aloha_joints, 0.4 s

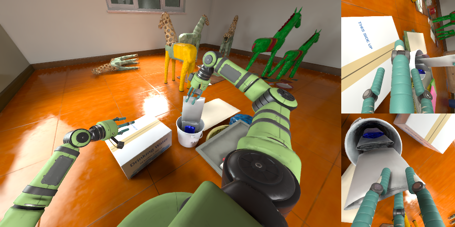R joints 76 88 -58 87 98 -93 25, 433 -511 351, 26 17 -95, 39 88 26, 30. L joints 59 3 -58 69 77 -43 60, 585 -192 275, 27 -86 -44, 13 -42 90, 57. Torso joints 22. Head -43 39. Camera 112 -59 702, 56 -53 -63, -68 -73 0
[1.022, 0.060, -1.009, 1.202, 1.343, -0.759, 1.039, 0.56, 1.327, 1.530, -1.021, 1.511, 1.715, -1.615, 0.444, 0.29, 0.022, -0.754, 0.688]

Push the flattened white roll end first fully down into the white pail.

[1.022, 0.060, -1.009, 1.203, 1.343, -0.759, 1.039, 0.56, 1.329, 1.482, -1.015, 1.408, 1.685, -1.627, 0.382, 0.27, 0.022, -0.754, 0.689]
